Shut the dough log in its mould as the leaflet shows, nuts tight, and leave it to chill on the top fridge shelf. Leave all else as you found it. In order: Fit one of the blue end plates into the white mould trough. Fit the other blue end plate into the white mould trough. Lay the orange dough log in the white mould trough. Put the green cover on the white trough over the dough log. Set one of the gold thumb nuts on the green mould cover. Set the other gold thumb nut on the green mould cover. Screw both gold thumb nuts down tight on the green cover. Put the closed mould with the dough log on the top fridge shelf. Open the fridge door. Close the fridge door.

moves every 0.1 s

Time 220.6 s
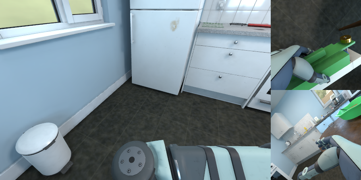C535 R634545218572498570570500428081t513490603i518589604m503589606r489590602e552525152 L565655192476543413462413467062t511496606i518418606m503423606r489423603e573565276 E586535

B508572558
Lt502468495 B508571558
B507571557
B507570556
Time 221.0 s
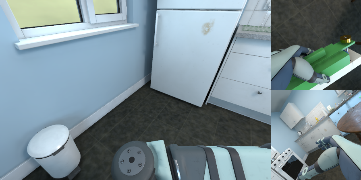C535 R634545218572498570570500428081t513490603i518589604m503589606r489590602e552524151 L565655192476543413463413467062t512496606i518418606m503423606r489424603e572565275 E586535

B507569556
B507565553
B507561549
Lt503468495r500508500 B507557546
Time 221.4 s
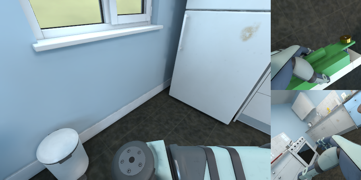C535 R634545218572498569569500428081t513490603i518589604m503589606r489590602e552524151 L565654192476543413462413467062t512496605i518418606m503423606r489424603e573565275 E586535

B506552543
B505547538
B505540533
B504533527
